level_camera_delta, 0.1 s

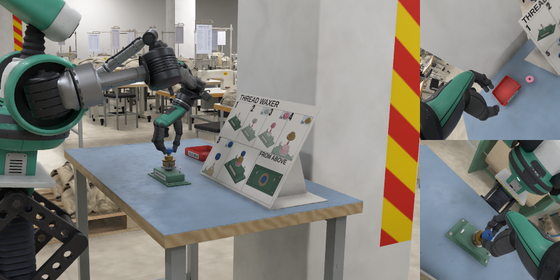R -127 339 1632, 1 100 1, -82 1 -58, 16, tips 22 32 123, 24 66 125, 4 60 123, -10 40 61, -21 39 55. L -108 188 1922, 0 100 -1, -98 0 -21, 42, tips 15 -18 124, 24 -75 125, 6 -75 125, -10 -40 66, -21 -39 60. Base. Camera 438, 0 19 98, 100 -1 0

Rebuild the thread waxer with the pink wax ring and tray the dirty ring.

R498499497499443500485t495531485i498482494m502492496r500500497l500500498 L500499499500500500501t500500500i500501500m500500500r500500500l500500500 B500500500
